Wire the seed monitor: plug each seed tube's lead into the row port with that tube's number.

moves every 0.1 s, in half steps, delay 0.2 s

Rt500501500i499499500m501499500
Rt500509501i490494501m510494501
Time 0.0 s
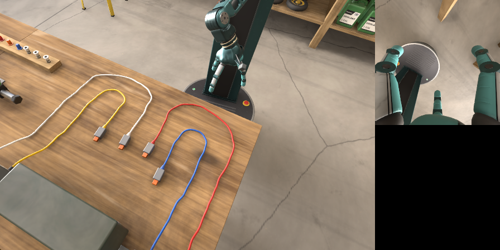C558 R547664408496599485402499518148t500416653i573542653m427542653e569582468

Rt500528506i473485506m527485506
Rt500547506i468482505m532482505
Rt500548501i469482501m531482501
Rt500551490i476486497m524486497
Rt500550477i483490495m517490495
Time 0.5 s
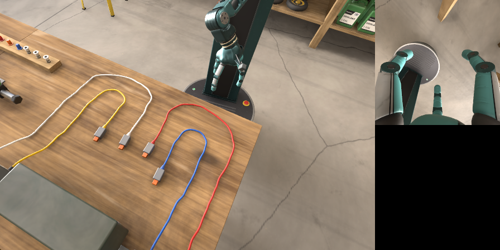C558 R547664408496599485402499518101t500442658i551530657m449530657e569582468

Rt500545468i489494496m511494496
Rt500536461
Rt500522471
hold
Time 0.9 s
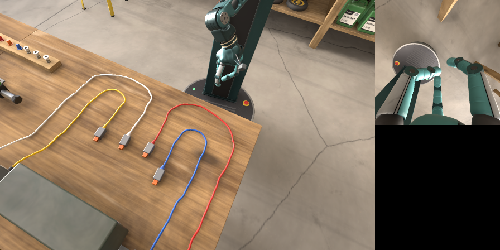C558 R547664408496599485402499518029t500507638i526515653m474515653e569582468

Rt500503492
hold
Rt500500497
R502486499494492507500t500500498
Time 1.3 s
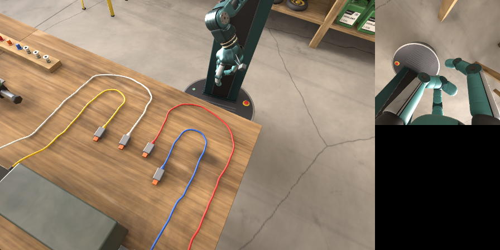C558 R547664408496599485402499518040t500529608i524514652m476514652e569582468

R504464498488480517500
R506440495479464527500
R510420489473448537500
R515410480472436539500t500500501
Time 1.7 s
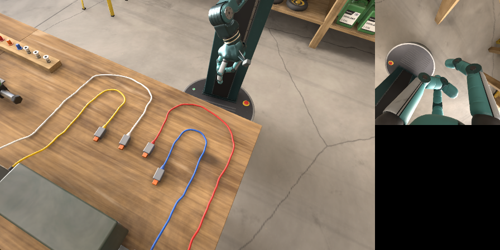C558 R547659407490597478401491508040t500529605i524514652m476514652e571581471

R517412475474430540500
R518420468478430539500
R520428462480432538500
R522440457485434535500
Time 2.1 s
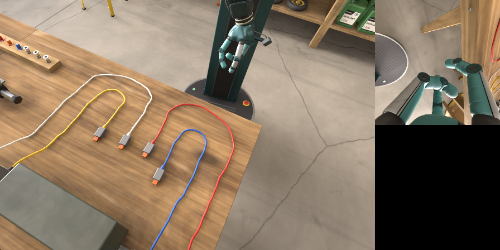C558 R551640402480585452414461467040t500529606i524514652m476514652e575579482

R523450454489434534500
R525458449493436532500
R527468448495438528500
R528478445501442526500
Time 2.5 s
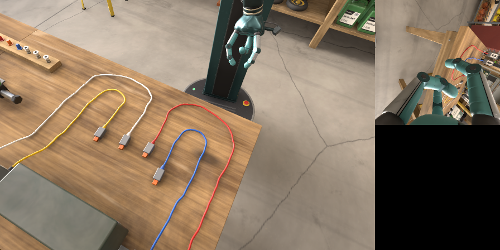C558 R556628392488575435451438438040t500529606i524514652m476514652e571579483

R528488445505446526500
R525494449506454522500
R519498460507466515500
R512500477506480508500
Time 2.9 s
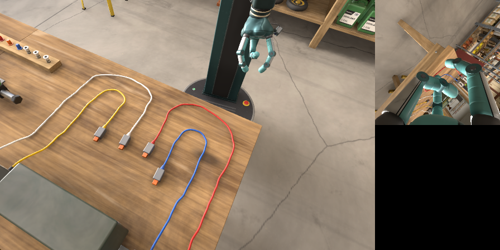C558 R562623381501574433493433426040t500529606i524514652m476514652e566582472

hold
hold
hold
hold
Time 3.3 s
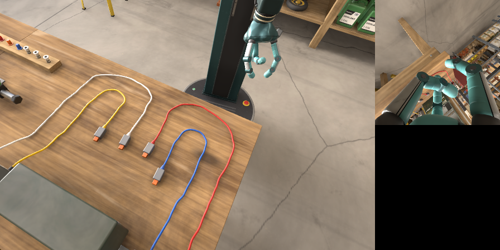C558 R564623376506577436507436424040t500529606i524514652m476514652e565582464

B500500496
B500500484
B500500468
R498500501 B500500452
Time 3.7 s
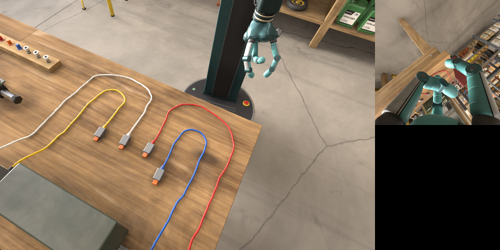C558 R563623377505577436506436424040t500529606i524514652m476514652e565582464

B500500441
R497500499 B500500433
R497500499 B500500429
B500500428
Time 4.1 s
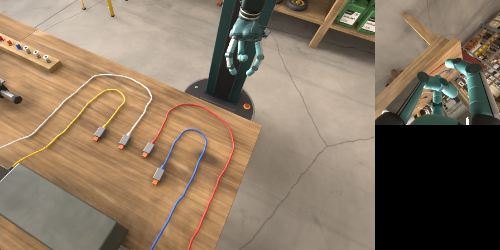C558 R548623379496577436494436424040t500529606i524514652m476514652e563582465

B500500431
B500500439
B500500449
B500500463
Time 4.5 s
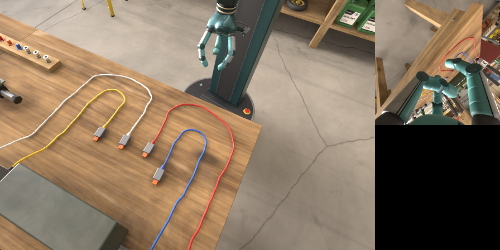C558 R527623386483577438478436426040t500529606i524514652m476514652e560582467

R503500500 B500500478
B502500493
R503500497 B509500500
B520500502
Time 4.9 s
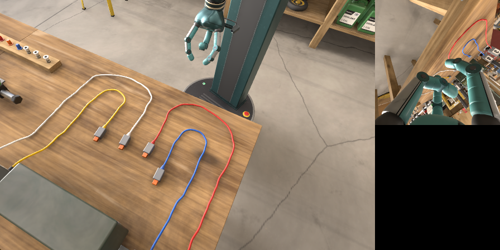C558 R518623391477577440471436429040t500529606i524514652m476514652e558582469

B533500502
B544500502
R492504494 B553500502
B559500502
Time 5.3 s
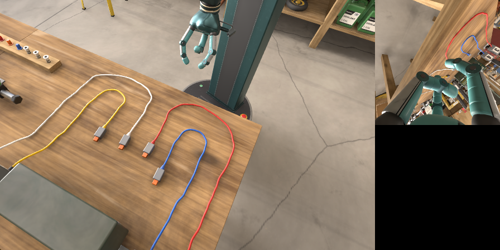C558 R512623384476576440472435429040t500529606i524514652m476514652e553582463

B564500503
B566500503
B566500502
B563500502
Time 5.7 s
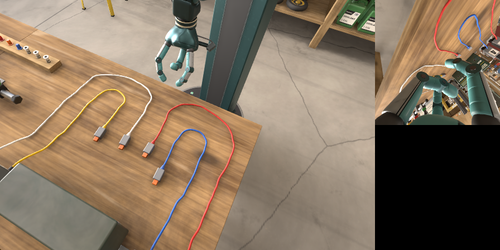C558 R494623364477577440472436429040t500529606i524514652m476514652e536582445

B558500502
B552500502
B543500502
B533500501
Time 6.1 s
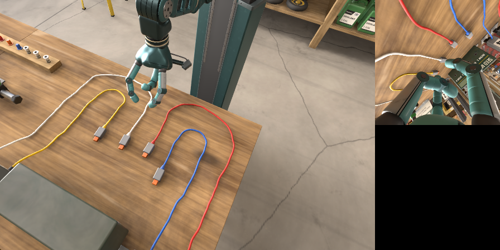C558 R476624344478577440472436428040t500529606i524514652m476514652e517582425

B520500501
B508500500
hold
hold
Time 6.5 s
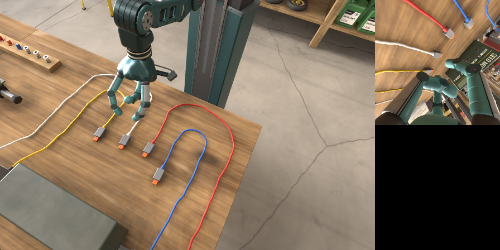C558 R468624335478577440473436428040t500529606i524514652m476514652e507582415

hold
hold
hold
hold
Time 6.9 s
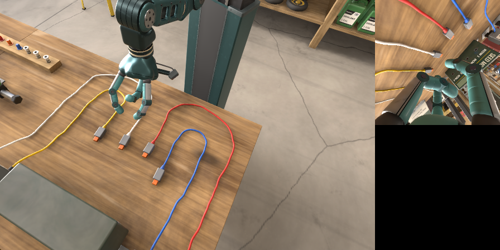C558 R469623336478577440473436428040t500529606i524514652m476514652e507582415

hold
hold
hold
R493520481
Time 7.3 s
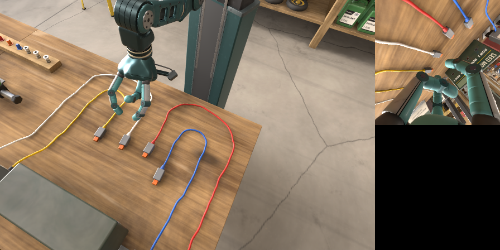C558 R469623336478577440473436428040t500529606i524514652m476514652e507582415

R484542463
R480560455503498500500
R484566457
R491558474
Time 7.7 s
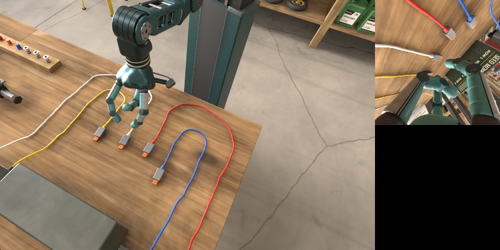C558 R467629331478577440473436428040t500529606i524514652m476514652e506582412

R496544492
R500526500
R500510500
R500502500
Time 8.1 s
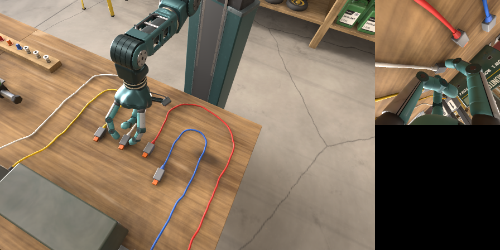C558 R465641326478577441473437427040t500529606i524514652m476514652e503582406

hold
hold
Ri484491499m516491499
Ri474485485m526485485
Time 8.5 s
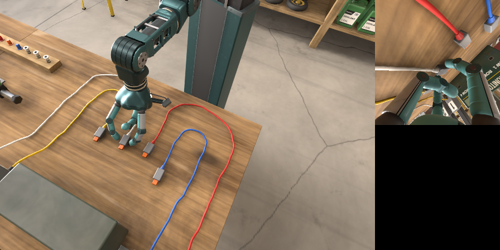C558 R465641326478577440473437427040t500529606i524514652m476514652e503582406

Ri474485484m526485484
Ri475485482m525485482
Ri475486482m525486482
hold
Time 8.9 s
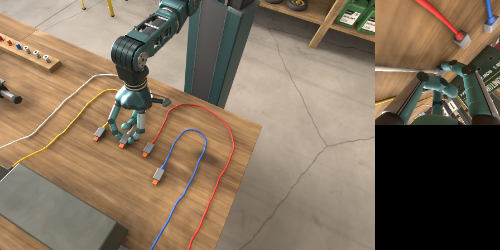C558 R465641326478577440473437427026t500529606i515509650m485509650e503582406

hold
hold
R500500500
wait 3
R500488500
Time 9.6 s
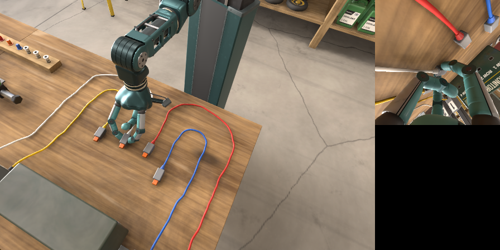C558 R465641326478577440473437427026t500529606i515509650m485509650e503582406

R500476497
R498462475500502500500
R497456448499506502500
R497462426497508500500
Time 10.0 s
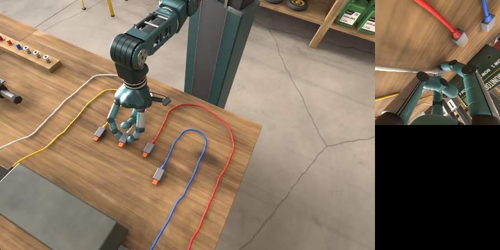C558 R465639326478577440473437427026t500529606i515509650m485509650e503582406

R498474415497510500500
R499488408497510500500
R496498408497510500500
R490504416497510500500
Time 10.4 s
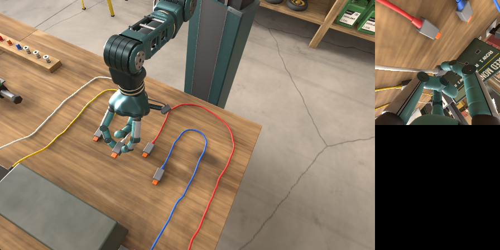C558 R464631312474576441470435430026t500529606i515509650m485509650e499580395

R484506426497508500500
R482506443
R484504460
R488502480
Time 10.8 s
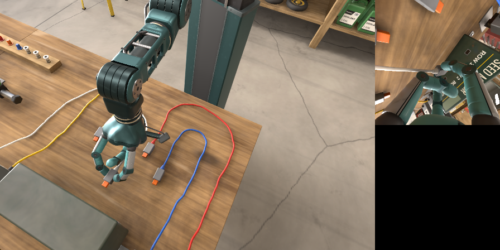C558 R462632293470575441465434434026t500529606i515509650m485509650e494574378

R494500492
R498500499
hold
hold
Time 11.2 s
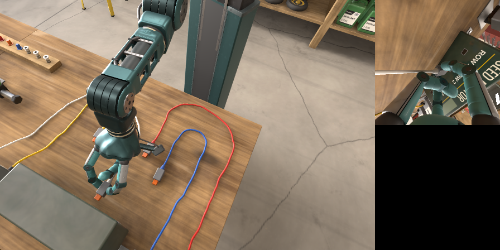C558 R460632288470575441465434434026t500529606i515509650m485509650e492571372

hold
R495500493
R492500485500502500500
R490500484
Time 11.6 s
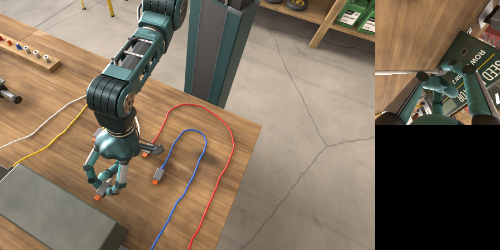C558 R459632288470575441465434434026t500529606i515509650m485509650e492571372

R493502486
R495500488
R493498489
R492498488
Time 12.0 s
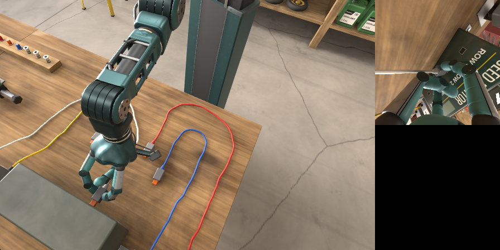C558 R458633284469575441464434434026t500529606i515509650m485509650e491568369

R492498485
R493498486500500500500
hold
hold
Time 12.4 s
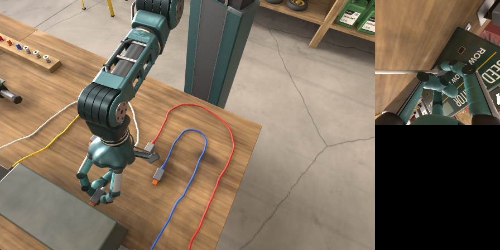C558 R457633283470575442464434434026t500529606i515509650m485509650e490566366

R491500482
R490500481
R488496477
R485496471
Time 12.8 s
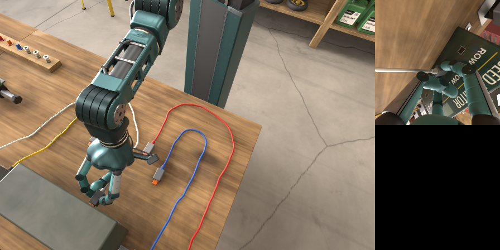C558 R457633282470576442464435433026t500529606i515509650m485509650e489566365

R483496467
R481496463
R485498469
hold
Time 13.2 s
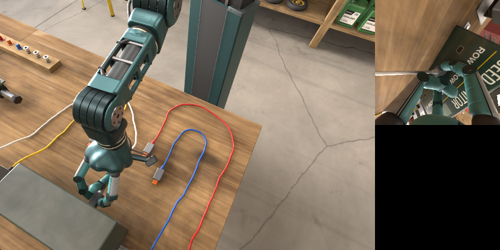C558 R456633281470576443464435433026t500529606i515509649m485509649e488563362

R490496478
R495498488
R498498496
R503498503
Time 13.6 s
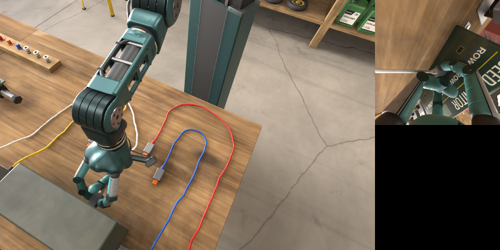C558 R456633281470576442464435433026t500529606i515509649m485509649e488563362

R502498504
hold
hold
Ri492496494m508496494
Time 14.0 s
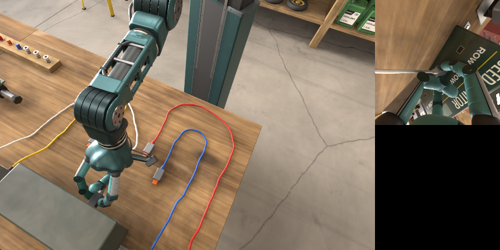C558 R456633281470575442464434434026t500529606i515509649m485509649e489566365

Ri514508498m486508498
Ri512507496m488507496
R502498501i512507496m488507496
Ri507504502m494504502
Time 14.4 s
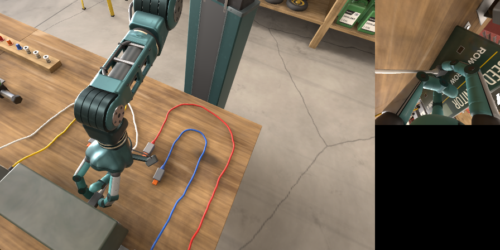C558 R456633281469575442464434434033t500529606i519511648m481511648e489565365

Ri500500505m500500505
Ri496498505m504498505
Ri495497504m504497504
hold
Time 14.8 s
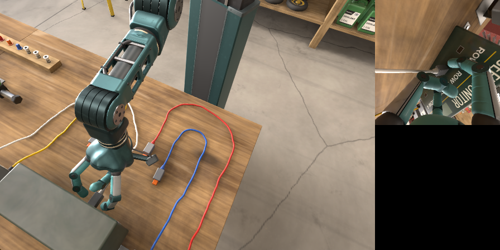C558 R456632282469575442464434434046t500529606i528516650m472516649e489566365

hold
hold
hold
R508480515
R519462534
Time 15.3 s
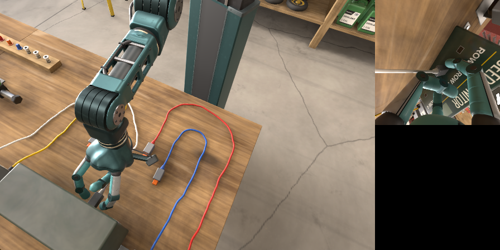C558 R456633282469575442464434434040t500529606i524514652m476514652e489566365

R535462555503500500500
R546472570504498498500
R553486576505496497500
R555496578507496498500
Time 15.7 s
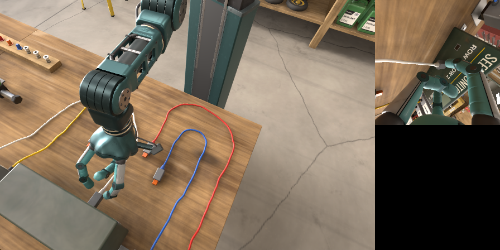C558 R460627288470576442464435433040t500529606i524514652m476514652e493571372

R555502578507498498500
R554504579507498498500
R553508576505498497500
R550512571505498497500
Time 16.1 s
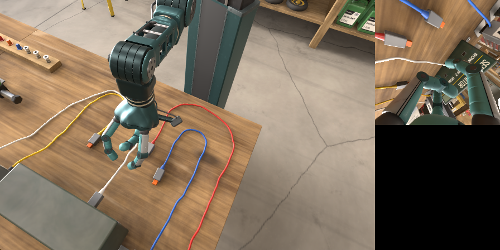C558 R472625305472579445465438430040t500529606i524514652m476514652e499578387

R539514556505498497500
R528512542504498498500
R514508520
hold
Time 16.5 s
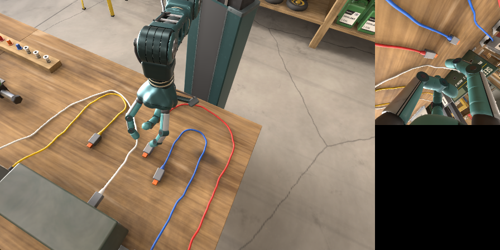C558 R482627320475581448464442427040t500529606i524514652m476514652e504581401

hold
hold
R498528490496500502500
R495556481493500502500
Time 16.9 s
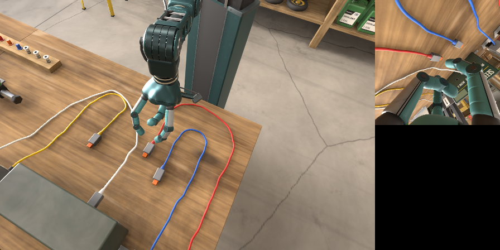C558 R484628322475582448465443426040t500529606i524514652m476514652e504582403

R497562485495500503500
R498550493495500503500
R500530500
R499514502
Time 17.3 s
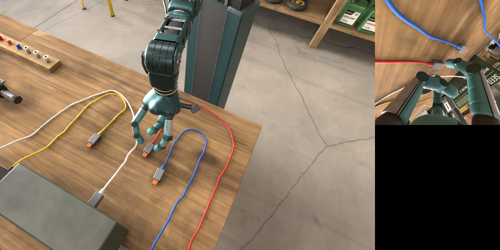C558 R483637319474580446466440428040t500529606i524514652m476514652e504582403

hold
hold
hold
Ri485491500m515491500
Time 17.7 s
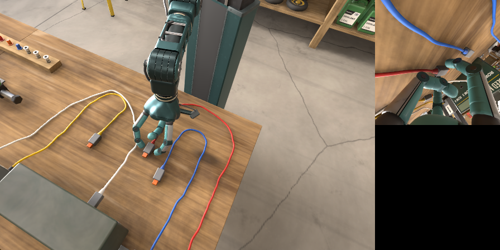C558 R483642319473579444466438429040t500529606i524514652m476514652e504582404

Ri474485485m526485485
Ri474485484m526485484
Ri474485482m525485482
Ri475486482m525486482
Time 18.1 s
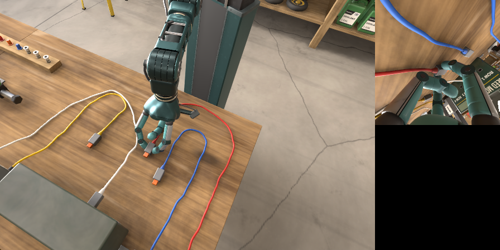C558 R483641319473579444466438429027t500529606i515509651m485509651e504582404

hold
hold
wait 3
R500476500
R497452497
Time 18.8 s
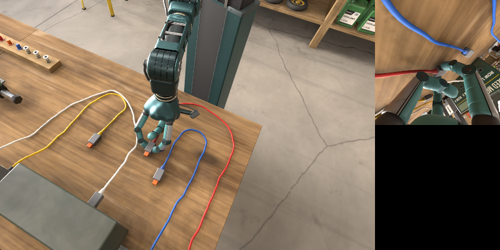C558 R483642319473579444466438429026t500529606i515509650m485509650e504582404

R476438482
R449440467497502500500
R424452457
R410470455497502500500
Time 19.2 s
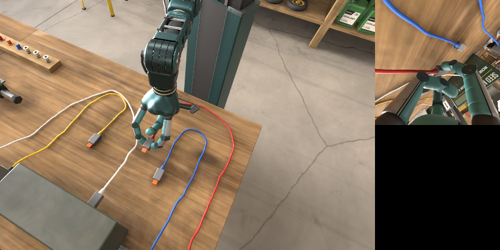C558 R481633318473579444466438429026t500529606i515509650m485509650e504582402

R402486452497504500500
R402500452497504500500
R414514446496502502500
R430526441496502502500
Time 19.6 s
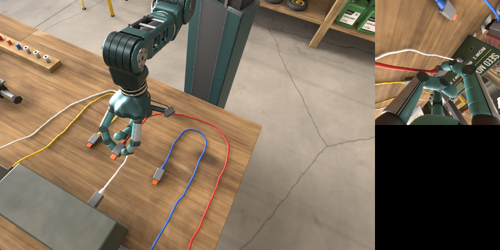C558 R463626308473578443465437431026t500529606i515509650m485509650e497579390

R453530444
R472526458
R490516478
hold
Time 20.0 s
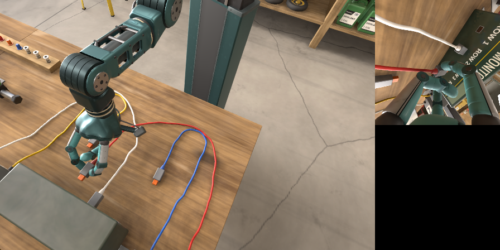C558 R448631297472576442464435433026t500529606i515509650m485509650e488572377

hold
hold
hold
R496500492
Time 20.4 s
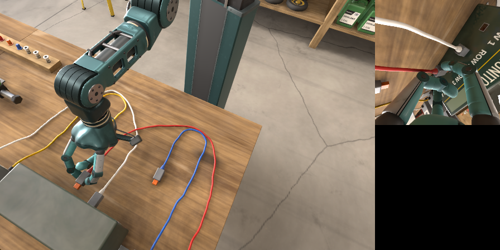C558 R446633294471576442464435433026t500529606i515509650m485509650e486570374

R493502484502500501500
R491500482
R493500486
R493500486
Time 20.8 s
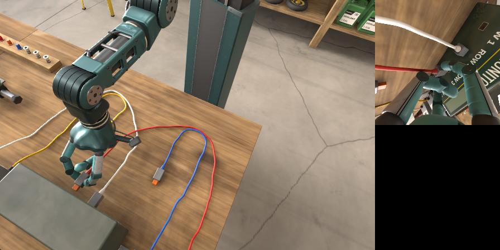C558 R445633292471576442464435433026t500529606i515509650m485509650e486569372

R493500486
R492498485
R488498480
R488498474
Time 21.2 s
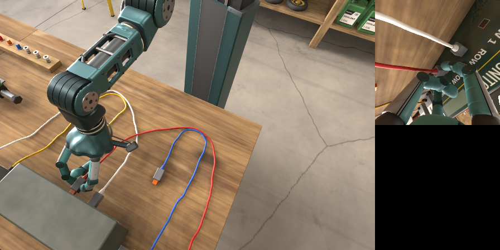C558 R444633290471576443464436432026t500529606i515509650m485509650e484567369

R486498473
R485496469
R481496463
hold
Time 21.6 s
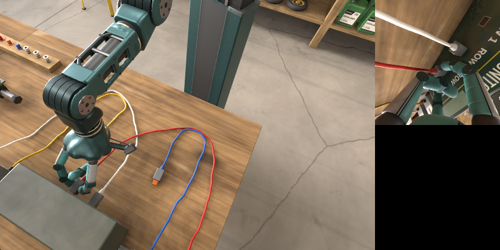C558 R443633288471577443464436432026t500529606i515509649m485509649e482564366

hold
R491498479
R495498488
R500498497
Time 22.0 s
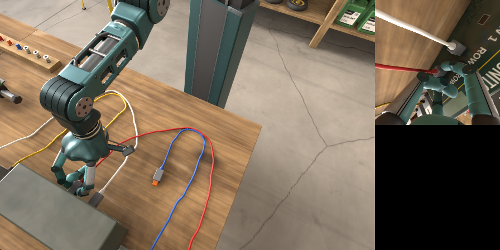C558 R443633287471577443464436432026t500529606i515509649m485509649e481562364

R503498503
R503500503
R503500503
hold
